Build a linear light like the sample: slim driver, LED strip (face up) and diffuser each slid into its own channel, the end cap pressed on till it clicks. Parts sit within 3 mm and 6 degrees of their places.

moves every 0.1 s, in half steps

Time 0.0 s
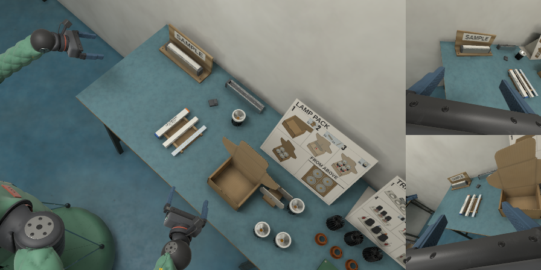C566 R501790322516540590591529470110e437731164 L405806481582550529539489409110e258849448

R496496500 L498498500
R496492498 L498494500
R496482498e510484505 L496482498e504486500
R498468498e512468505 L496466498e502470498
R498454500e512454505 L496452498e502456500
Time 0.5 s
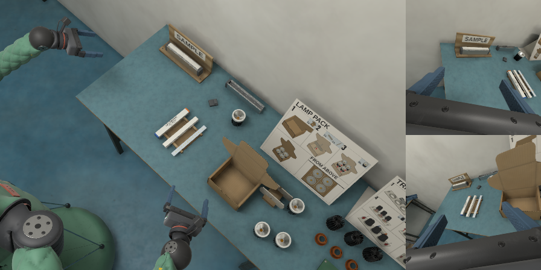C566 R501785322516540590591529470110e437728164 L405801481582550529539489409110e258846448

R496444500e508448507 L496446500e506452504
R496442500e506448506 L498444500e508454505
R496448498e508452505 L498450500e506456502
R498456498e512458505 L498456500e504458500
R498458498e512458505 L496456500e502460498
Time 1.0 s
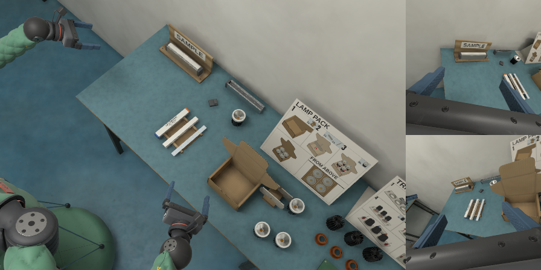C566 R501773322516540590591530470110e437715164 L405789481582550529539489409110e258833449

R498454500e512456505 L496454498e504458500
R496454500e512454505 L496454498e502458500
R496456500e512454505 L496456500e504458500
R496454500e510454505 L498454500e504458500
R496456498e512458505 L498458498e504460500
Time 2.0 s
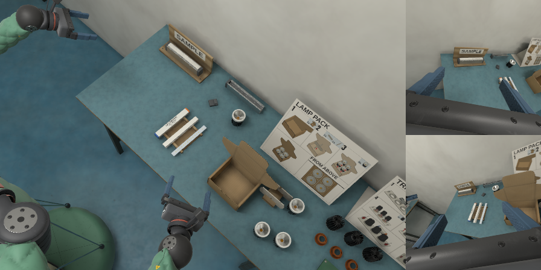C566 R501759322516540590591530470110e438700164 L405775481581550529539489409110e257817448

hold
hold
B502499495
R496496498 B506495482
B510491466
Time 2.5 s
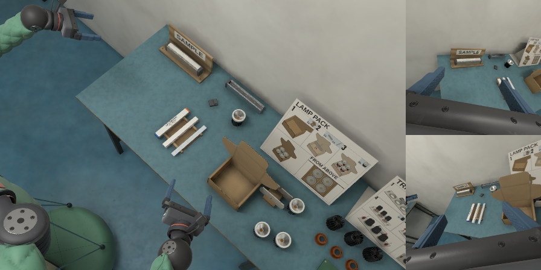C566 R503758317520540590590529467110e436699162 L413774479583550526536489407110e262817450

B514487451
B518484440
B521481432
B522479427
B521480427
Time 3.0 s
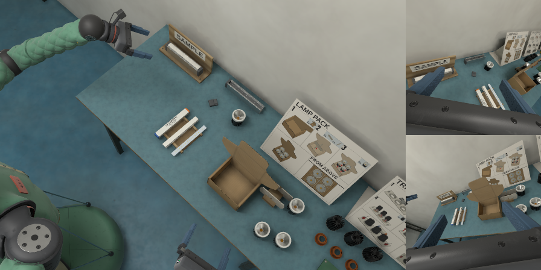C566 R518759280540540583580530447110e417700146 L467775459586550506513489401110e310817465

B519482435
B517484443
B513488455
B509492470
hold
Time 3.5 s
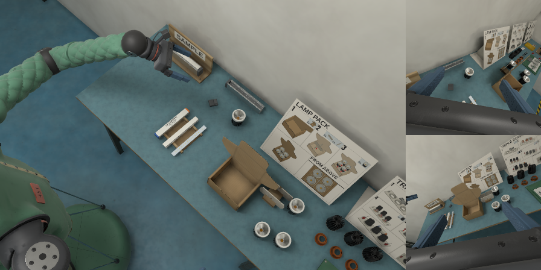C566 R522758253552540575570530435110e398699136 L500775437586550493498490401110e350817469

hold
hold
hold
hold
L500498498 B500500500
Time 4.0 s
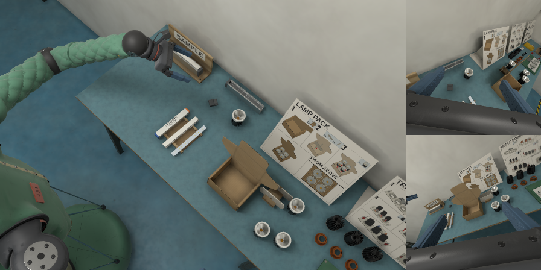C566 R521758253552540575570530435110e398700136 L500775437586550492497489401110e352817469

R498498500
R496498504
R498500506500498500500
R501502510500496500500
R505506512500494500500
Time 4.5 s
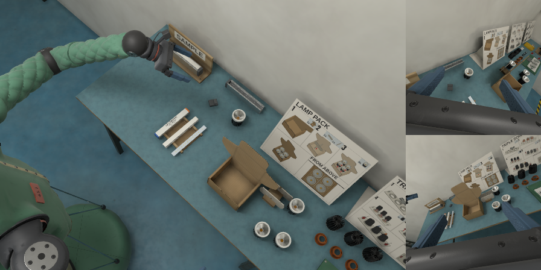C566 R522759254551540576571530437110e400700135 L500775437586550492497489401110e352817469

R509512517500494500500
R510516521500494500500
R512516525500492500500
R512518529500490498500
R513522535500488498500e574514500
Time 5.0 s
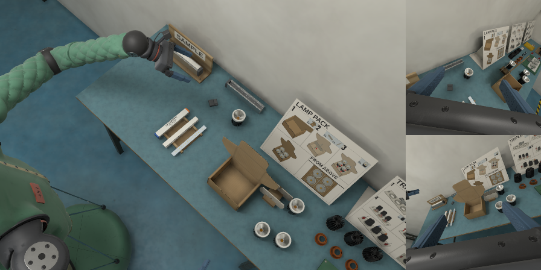C566 R526765260545540580576530442110e411704134 L500775437586550492497489401110e352817469

R513526539500488500500e580514502
R515528543500488500500e586520505
R514530545500486500500e588528505
R514534549500486500500e590528507
R512536553502486500500e593532511
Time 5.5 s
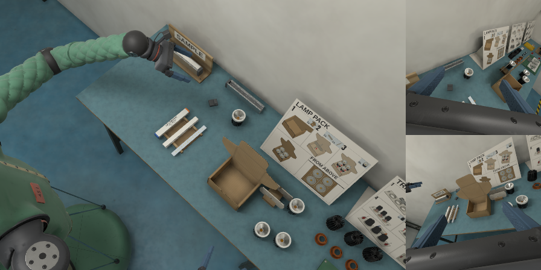C566 R531773272535540585582530452110e430710135 L500775437586550492497489401110e352817469

R511538559502484500500
R509540563502482500500
R507542565500482498500
R505542567502484498500
R503544568502484500500e600542532
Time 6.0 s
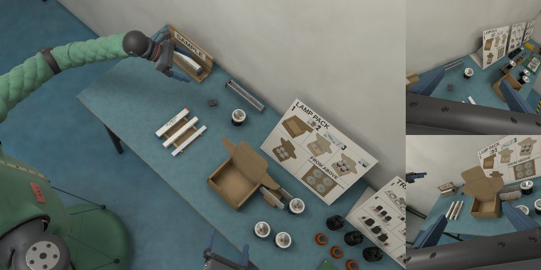C566 R533785289522538590589530466110e453721139 L500775437586550492497489401110e352817469

R500544570502482500500e599540536
R496544572502482498500
R494544572502482498500
R490542571502484498500
R486542571502484498500
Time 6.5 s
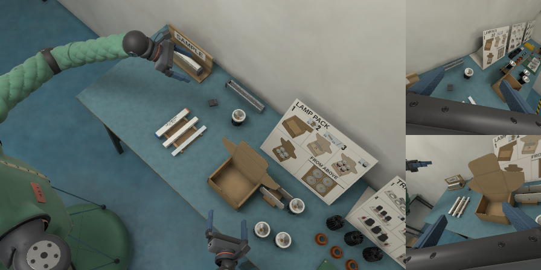C566 R533797308507536593593530481110e475733148 L500775437586550492497489401110e352817469

R484540571504484498500
R483536569504484500500
R481536567502486500500
R479534565502486498500
R479532559502488498500
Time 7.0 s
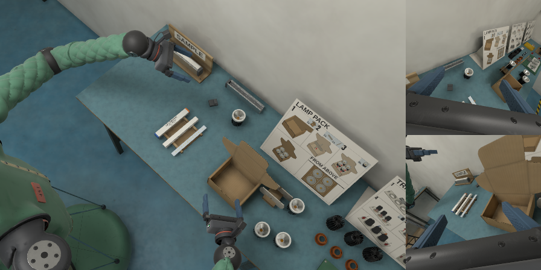C566 R529808325495533594595530495110e492744160 L500775437586550492497489401110e352817469

R478528556504488498500
R478524550504488498500
R478522546502490500500
R481520541502492500500
R481516537502492498500
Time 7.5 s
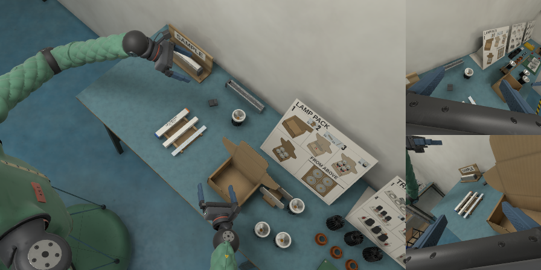C566 R524815338486531594595530504110e502753170 L500775437586550492497489401110e352817469

R484512529502494498500
R486508523
R489506517500496500500
R491502511
hold
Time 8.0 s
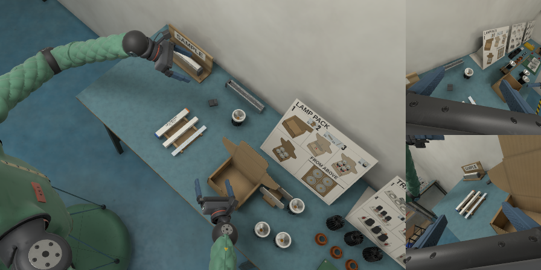C566 R522817343483530594595529508110e506757175 L500775437586550492497489401110e352817469

hold
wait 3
R496494500
hold
hold
hold
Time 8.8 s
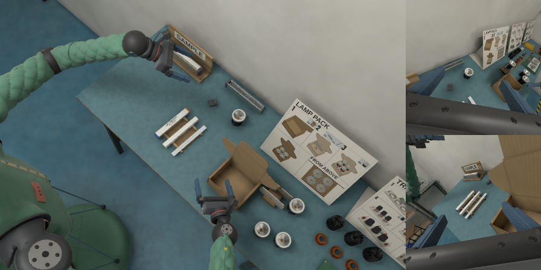C566 R522817343483530594595529508110e506756175 L500775437586550492497489401110e352817469

R480506521498508496460 L516518505502506502470
R465514539496514494460 L531536510502510504500
R465514541496514496460 L533538511502510502500
R474510530496512496463 L523526510502508502500
R476506524498510496500 L518522505502508502500
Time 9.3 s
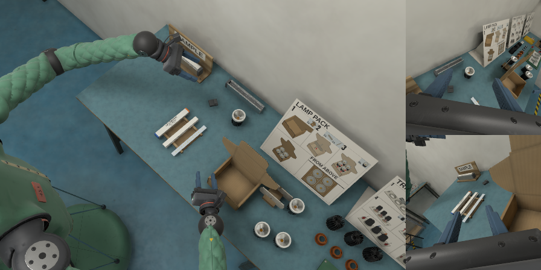C566 R515820351494533594597526497048e510757180 L507783439584553487490491401080e354818468

R476504522498510496500 L516518505502506502500
R476506522496508498500 L518520505502506502500
R478506526496508496500 L520520506502508500500
R467514540494514496500e543496564 L531536510502510502500
R449524558492522493500e559506597 L549558516504516504500
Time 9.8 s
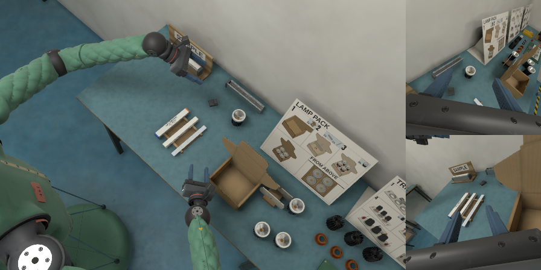C566 R509823359505536593597522487048e518754190 L514791441582555481483493402080e357818467

R438530571489528491500e572508626 L563572519504520506500
R436530575489530491500e573516648 L567576521506522506500
R432532575487530493500e565530664 L567576519506522506500
R432530573487528493500e555538671 L565572519506522504500
R430528573489528493500e544546680 L565572517508522505500
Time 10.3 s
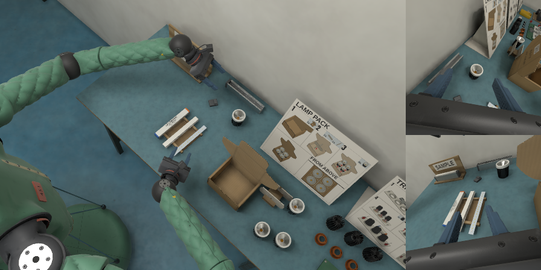C566 R492832378530544585591513461048e534759226 L533812446573560468463495407080e370817463

R432528573488530495500 L563574517508520507500
R432530573486530497500 L565572517508520507500
R432530573486528497500 L565576519508522505500
R432530573486528497500e486556681 L565574519508522505500
R432528573486528497500e472558676 L567576519508522505500
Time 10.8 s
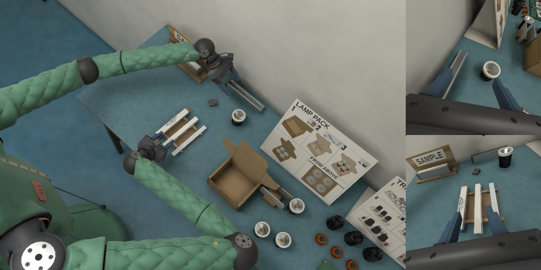C566 R476840397551552569578505438048e536774273 L551832451562566458446498416080e389813456

R439524563488524497500e466552648 L563570517508520505500
R452524550490520499500e465546612 L557566515508516505500
R477522536494514500500e475532566 L544550505506510502500
R496524526e486520531 L531540490504506500500
R505520512 L515526487
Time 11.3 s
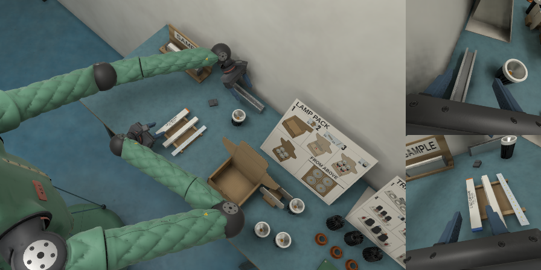C566 R469848408560555558570500428048e529784299 L563847453556569454436500423080e409807445

R504508504
hold
L498494500
L498496500
R506508506 L502508496
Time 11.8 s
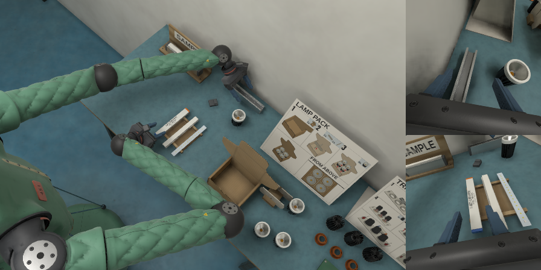C566 R469848408559555558570500429048e529784299 L564848453556569454436500423080e410807444

R515526517 L507524492
R522540528 L511540489
R524548532 L513548489500500502500
R522544528500500502500 L513542487
R516536521 L513528485
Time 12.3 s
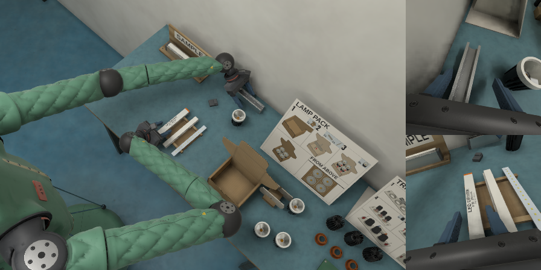C566 R475860415559556558570500428048e527788300 L568860450555570454436499423080e415808438

R509518511500500500500 L505514490
R502506504
hold
R496498500500500500460 L496496502500500498460
R496498500500500500460 L498496502500500500460
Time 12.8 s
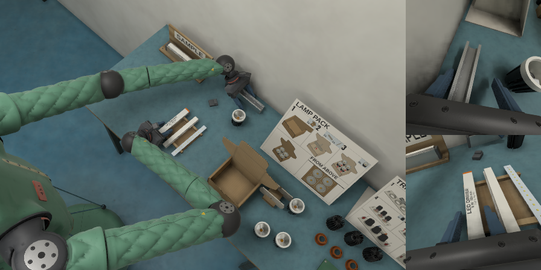C566 R476861416559556558570500428031e527789300 L569861449555569454436500423066e417808436

R498496500500500500460 L498496500500500500460
R498496500500500500475 L496494498500500500460
L494496500500500500463
hold
hold
hold
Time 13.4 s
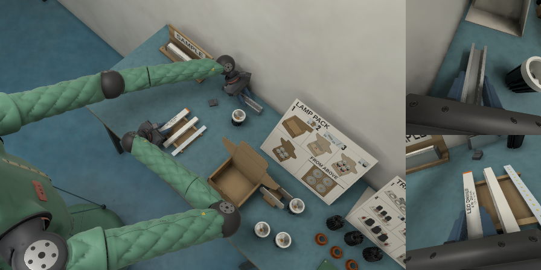C566 R476861416559556558570500428025e527789300 L569861449555570454436500423032e417808436

L496466500
L494436502
L484414503502502498500
L468412501500508498500e490486519
L442416503500514500500
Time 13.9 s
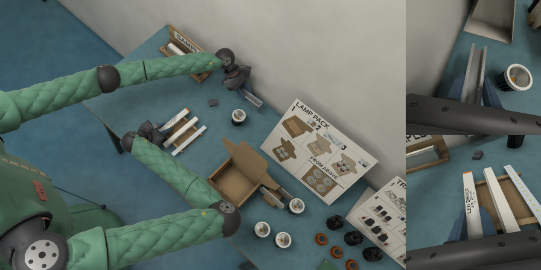C566 R476861417559556558570500428025e527789300 L566847450555570453435501424032e412806443

L421426504498522500500
L407432505500526500500
L405434505498528500500
L401432504500528500500
L401436504500528500500
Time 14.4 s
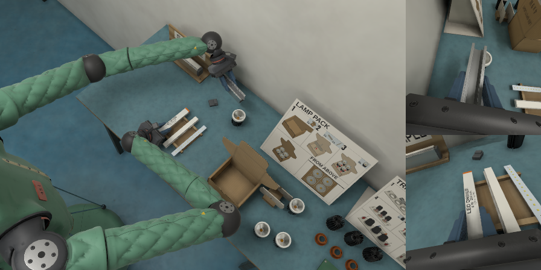C566 R476861417559556558570500428025e527789300 L544830451544569443420501440032e396807456

L397442504500530502500
L393452506498530502500
L389468505498532502500e454504522
R498494498 L385484507498532500500
R498470498 L385502505500532500500
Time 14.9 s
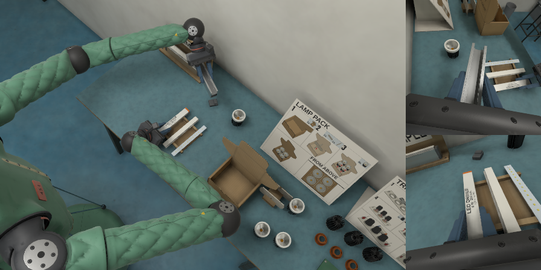C566 R476861417559556558570500428025e527789300 L516820452528569434407501462032e378808465

R498446496500498500500e510468501 L385516507500532502500
R491436489500488500500e519454487 L391530505500532502500
R480440478500476498500e524450470 L393542506500532500500
R471460466500462498500e526456448 L397552504500530500500
R465480459500452500500e527454434 L401554504500528502500
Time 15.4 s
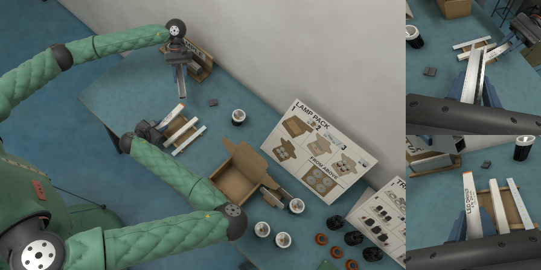C566 R472848413550556566580499441025e532779294 L488830454509570429401501488032e360812469

R461490455502446502500e526452428 L403556504500528502500e449502512
R459490455502446502500e524450428 L409552507500526500500e448486520
R463492459500448500500e519454435 L423542508500520500500e461488515
R469492465500454500500 L445530506500514500500
R476494476500468500500 L470516502500510500500
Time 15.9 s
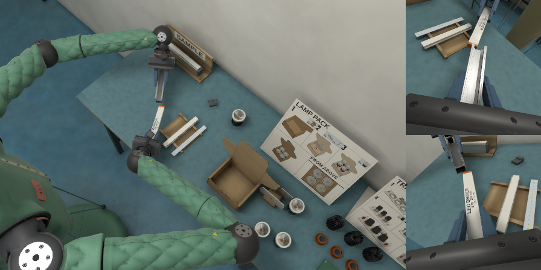C566 R462846403515556582598500482025e537767277 L467842456495569428400501508032e345812473

R487496491500480500500
R497498514
R504498530
R502496524
hold
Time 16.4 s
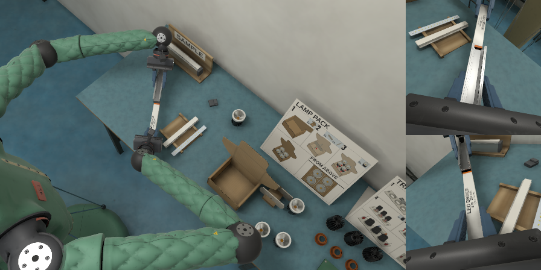C566 R461846406508556582600500491025e538764279 L466843456493569428401500510032e345812473

R498496498500500500500 L498494496
hold
hold
hold
hold
R500498496
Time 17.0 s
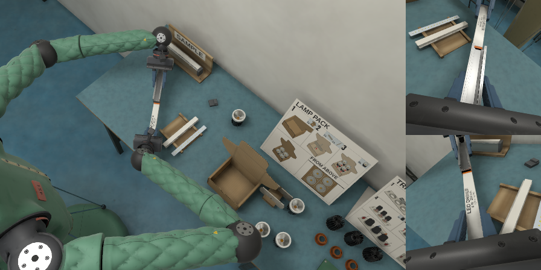C566 R461846406508556582600500491025e538764279 L466843456493569428401501510032e344812473

L498494496
R500498496
hold
L500494498
hold
R498496498
R496494500
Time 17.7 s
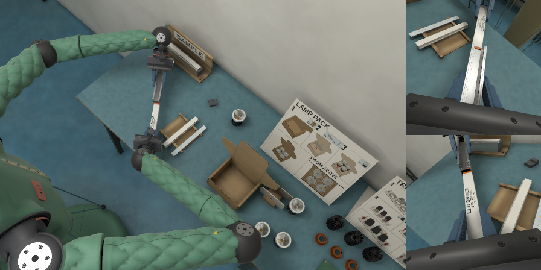C566 R461846406508556582600500491025e538764279 L466843456493569428401501510032e344812473

R496494502
R496496504
R498496504
R500496502
R502498502
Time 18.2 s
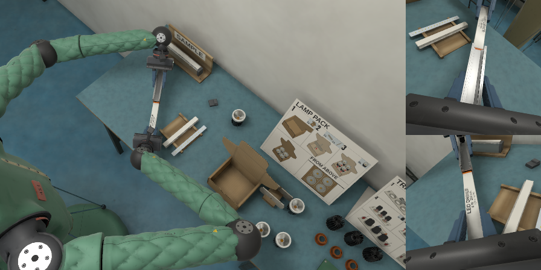C566 R461846407508556582600500491025e537764281 L466843456493569428401501510032e344812473

R500498502
R500498504
R500496504
R500496504
R500498502
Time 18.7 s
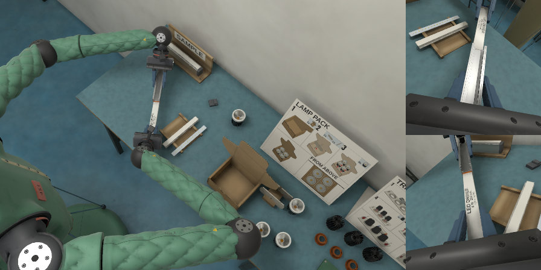C566 R461846409508556582600500491025e537763282 L466843456493569428401501510032e344812473

hold
hold
hold
hold
R500496520
R505496542
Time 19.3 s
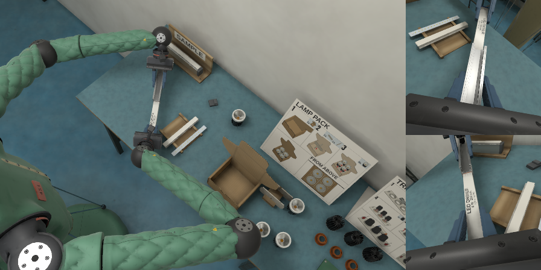C566 R461846410508556583600500491025e537764283 L465843456493569428401500510032e344812473

R505498561
R507498567
R506496571
R507496567
R507496559
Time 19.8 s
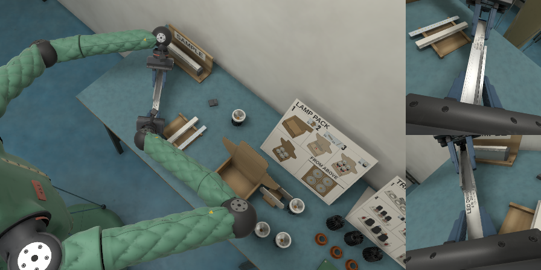C566 R463846428508556582600500491025e534762297 L466843456493569428401500510032e344812473

R505496544
R502496528
R501496514500500500511
R502496504
hold
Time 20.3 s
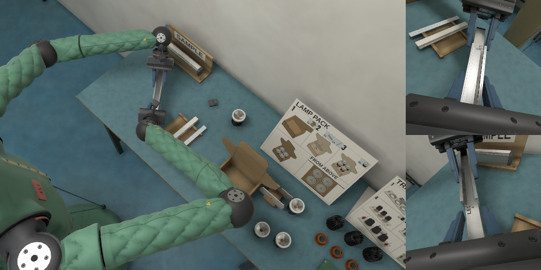C566 R464846436508556582600500491036e533761303 L466843456493569428401501510032e344812473

hold
R498498494
R496498476502500500500
R496500454
R494500429504500500500
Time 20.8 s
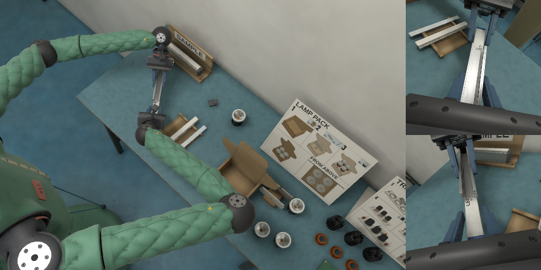C566 R463846430508556583600500491036e534762299 L466843456493569428401501510032e344812473

R492500421506500498500
R494504429
R496502448504502500500
R497500468
R495500482
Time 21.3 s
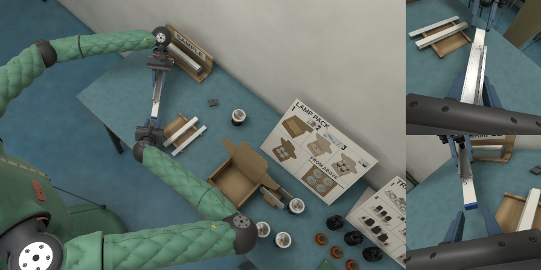C566 R462847416508553585600500490036e536768286 L465843456493569428400501510032e344812473

R499498492
hold
hold
R498496496500500500464
hold
hold
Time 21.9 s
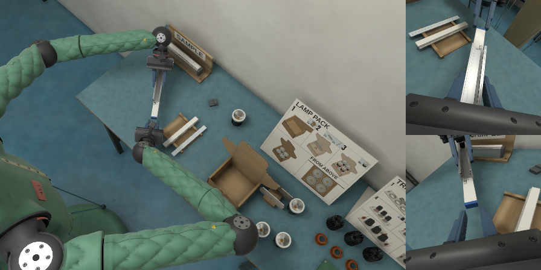C566 R462847415508553584600500490015e536768285 L466843456493569428401501510032e344812473

hold
R502498502e499494510
R502498524
R504496548
R505496567
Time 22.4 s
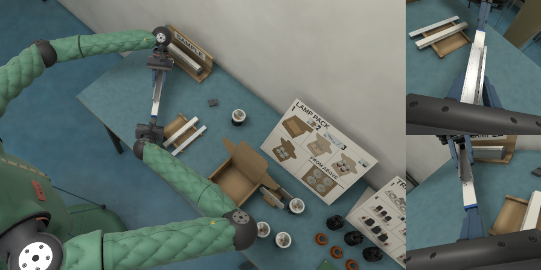C566 R462847421508553585600500490000e535767290 L466843456493569428401501510032e344812473

R506498571
R505496569
R506496557
R505494539
R502496522
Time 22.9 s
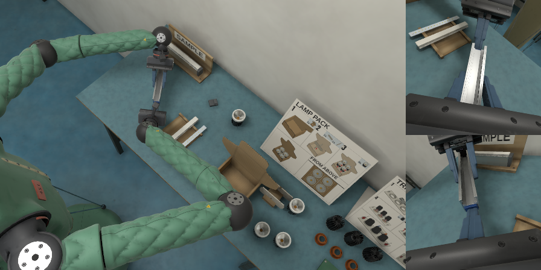C566 R464847437508553584600500490000e532765302 L466843456493569428401501510032e344812473

R501496508
hold
hold
R497496468
R499494434500504500538
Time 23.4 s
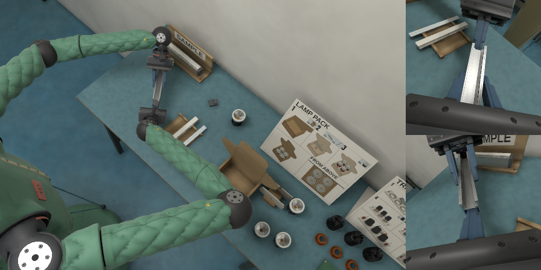C566 R464847437508553584600500490000e533765302 L466843456493569428401501510032e344812473

R517496407500518500500
R536498397500534500500
R553504392498546500500e509528433
R559506390498552502500
R563506389498554502500
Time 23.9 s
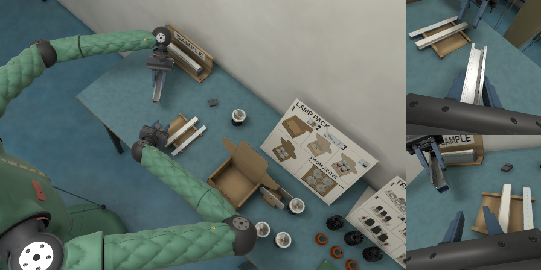C566 R474847411533554578592501461038e536771283 L466843456493569428400501510032e344812473

R561506390496554500500
R554506402496548500500e500524452
R542504419498540500500e499518464
R534508456500526500500
R525514484500514500500
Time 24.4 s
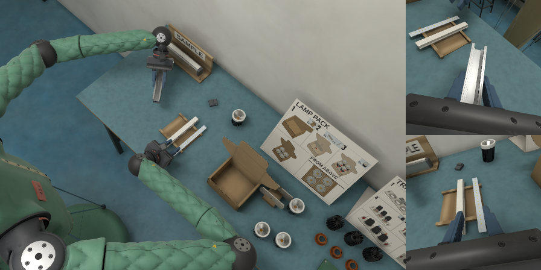C566 R486849389558556560572500430038e536777270 L466843456493569428400501510032e344812473

R516510499
R504502498500502500500
hold
R498498498
R500500500
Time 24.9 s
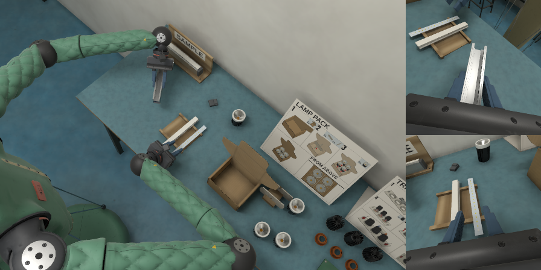C566 R489851389559556558570500428038e536778270 L466843456493569428401501510032e344812473

R509514507
R519532516
R524544524
R526546524
R523538520
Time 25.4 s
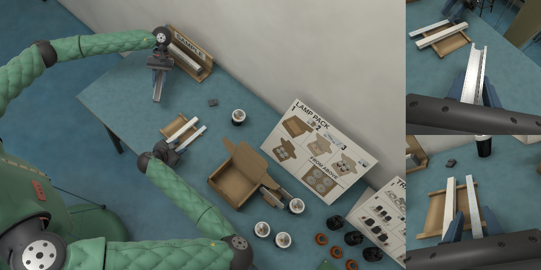C566 R494860395559556558570500428038e534781272 L466843456493569428401500510032e344812473

R515528513
R506512506
hold
hold
R500498496500500500462
R500498498
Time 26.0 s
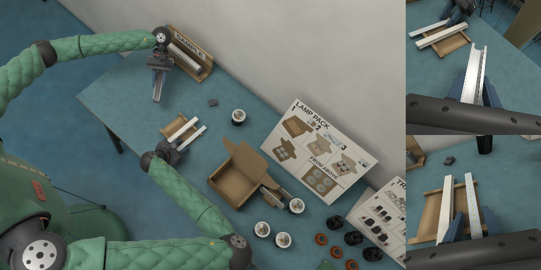C566 R496863396559556558570500428038e534783273 L466843456493569428401501510032e344812473

hold
hold
hold
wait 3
R500470498e506480506
R496442498
